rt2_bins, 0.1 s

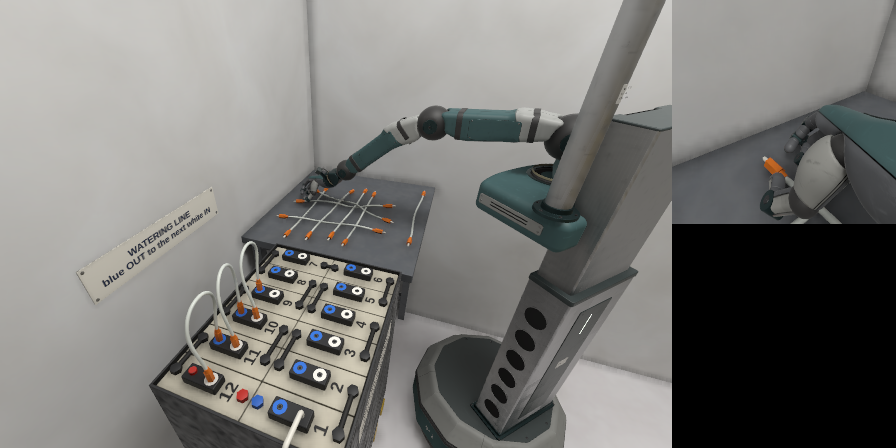R 700 506 868, 7 67 -74, 99 -10 0, 19, tips 17 23 106, 17 70 108, 6 44 74. Base. Camera -408 858 1479, 77 -35 -54, -42 -91 -1

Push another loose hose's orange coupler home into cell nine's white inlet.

0 129 131 122 128 128 129 205 128 128 128 128 128 128 128 128 128 128 128 128
